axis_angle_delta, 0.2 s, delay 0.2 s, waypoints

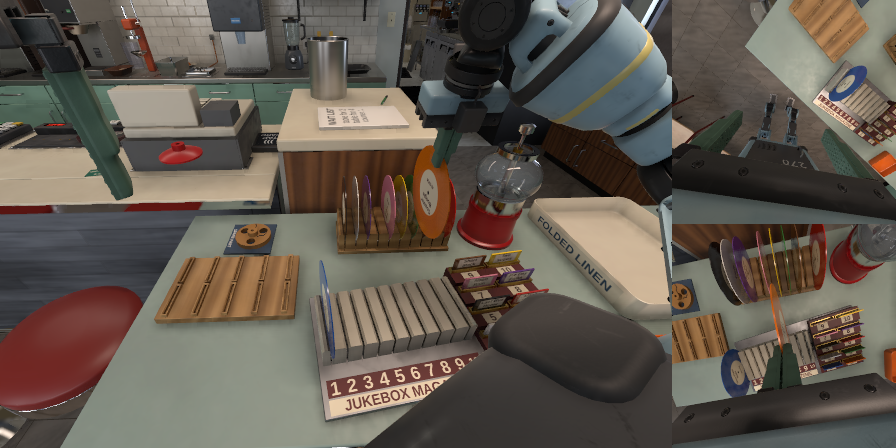R 433 -432 344, 18 -10 -98, -45 -89 1, 1. L 362 48 465, 0 0 -100, 0 -100 0, 110. Base. Head -32 38. Camera 149 -46 555, 67 -42 -62, -53 -85 0

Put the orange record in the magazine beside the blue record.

right position: -1.2 9.6 -3.6; rotation: 0.16 0.15 -0.98 2.6; gripper: 0.0
left position: 0.1 0.0 0.0; rotation: -0.14 0.95 0.29 0.1
base: 0.0 0.0 0.0
